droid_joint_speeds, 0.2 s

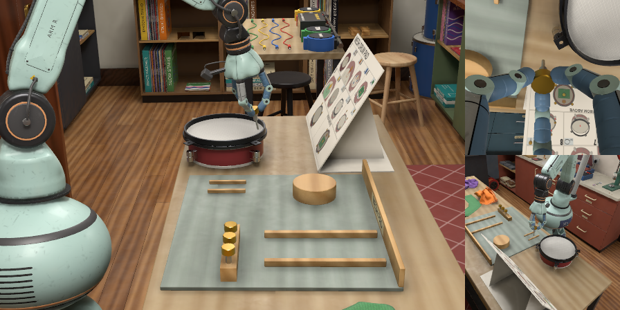R joints 67 17 102 12 45 -56, 206 -478 1028, 10 -20 -98, 94 -29 15, 19, tips 0 -18 146, 16 9 146, -15 9 146. Torso joints 249. Base. Camera -1341 -509 1538, 92 5 -38, 4 -100 -3

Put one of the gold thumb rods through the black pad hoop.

[-0.11, 0.27, -0.42, -0.11, 0.46, -0.41, 0.97, 0.000, 0.000, 0.000, 0.000, 0.000, 0.000, 0.000, 0.000, 0.000, 0.000, 0.000, 0.000, 0.00]
